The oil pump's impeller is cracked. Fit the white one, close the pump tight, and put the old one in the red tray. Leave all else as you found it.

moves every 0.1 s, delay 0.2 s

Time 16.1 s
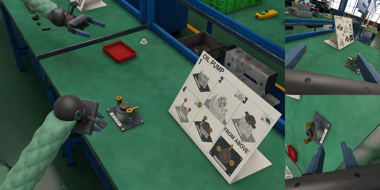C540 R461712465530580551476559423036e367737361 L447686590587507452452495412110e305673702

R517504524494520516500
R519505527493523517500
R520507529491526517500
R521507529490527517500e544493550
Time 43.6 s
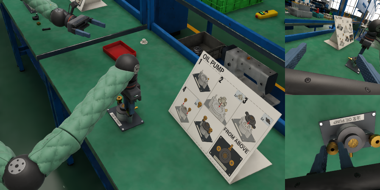C540 R485727497500600500446500584024e409700399 L447686590587507452452495412110e305673702

R499497501500501499510
hold
hold
R499498500500500500500
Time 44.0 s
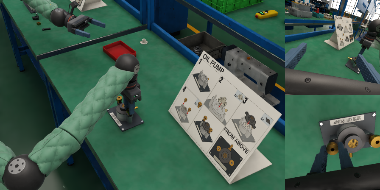C540 R485727497500600500445500584024e409700399 L447686590587507452452495412110e305673702

R499499500500504500500
R498499500500522500500
R498498500500542500500
R499498500500552500500
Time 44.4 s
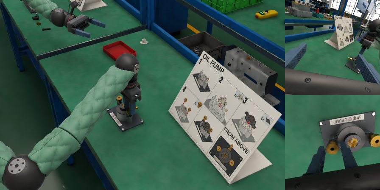C540 R485727497500600500447500585034e409700399 L447686590587507452452495412110e305673702

R499498501500556500500e504500506 Le505504498
R499498501500556500500
R498498500500556500500
R498498500500555500500
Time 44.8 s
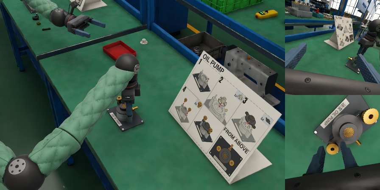C540 R485727497500600500511500599034e409700399 L447686590587507452452495412110e305674702

R499498500500555500500
R499498501500555499500e504500507
R499498501500555499500
R498498501500555500500
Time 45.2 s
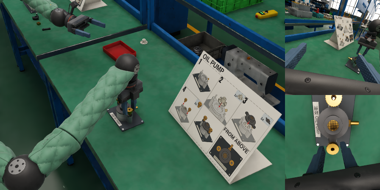C540 R485727496500600500578500562034e409700399 L447686590587507452452495412110e305674702

R498498500500555500500
R499498501500557500500
R499498500500557500500e502500506
R499498501500556500500
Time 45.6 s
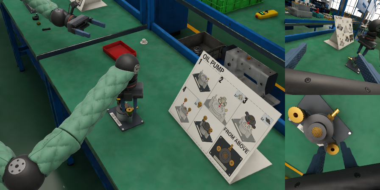C540 R485727497500600500599500489034e409700399 L447686590587507452452495412110e305674702

R499498500500555499500
R498498501500555499500
R498498500500556500500
R499498501500556500500
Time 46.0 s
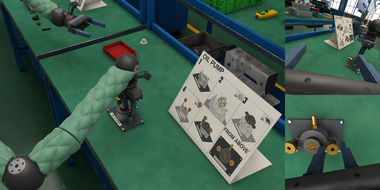C540 R485727497500600500562500421034e409700399 L447686590587507452452495412110e305674702

R499498501500556500500e504500508
R499498501500555500500
R498498500500556500500
R498498500500556500500
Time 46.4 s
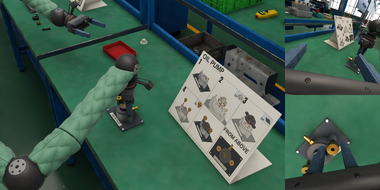C540 R485727497500600500488500401034e409700399 L447686590587507452452495412110e305674702

R499498500500556500500
R499498501500555500500e505501506
R499499501500552500500
R498498500500534500500
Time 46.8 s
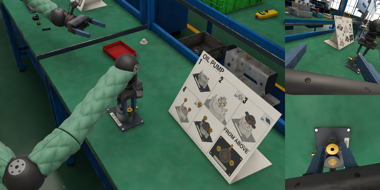C540 R485727497500600500420500440034e409701399 L447686590587507452452495412110e305674702

R498498500500513500500
hold
R499498501499500500466
hold
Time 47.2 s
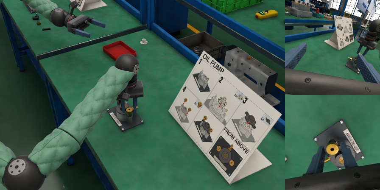C540 R485727497500600500401500485034e409701399 L447686590587507452452495412110e305674702

hold
hold
R499498500500496500500
R499498500500478500500
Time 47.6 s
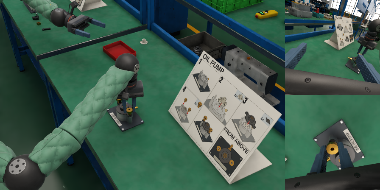C540 R485727497500600500401500485024e409700399 L447686590587507452452495412110e305674702

R499498500500458500500
R499498500500447500500
R499498500500445500500e504500505
R499498500500445500500
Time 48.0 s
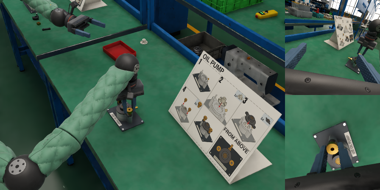C540 R485727497500600500410500457024e409701399 L447686590587507452452495412110e305674702

R499498500500444500500
R499498500500445500500
R499498501500446500500
R499498501500445500500e504500505
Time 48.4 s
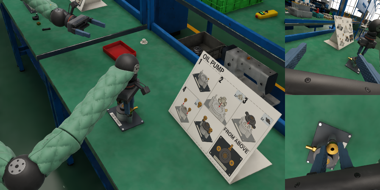C540 R485727497500600500467500405024e409700399 L447686590587507452452495412110e305674702

R499498501500444500500
R499498501500444500500
R499498501500445500500
R499498501500445500500
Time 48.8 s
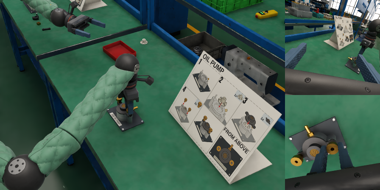C540 R485727497500600500543500410024e409700399 L447686590587507452452495412110e305673702

R499498501500444500500e503500505 Le505503498
R499498501500445500500
R499498501500445500500
R499498501500445500500
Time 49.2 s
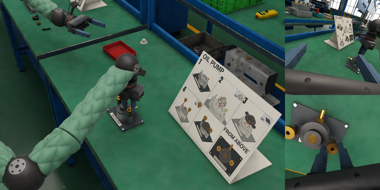C540 R485726496500600500594500467024e409700399 L447686590587507452452495412110e305673702

R499498501500445500500
R499498501500445500500
R499498501500445500500e503499506 Le505504498
R498498501500445501500
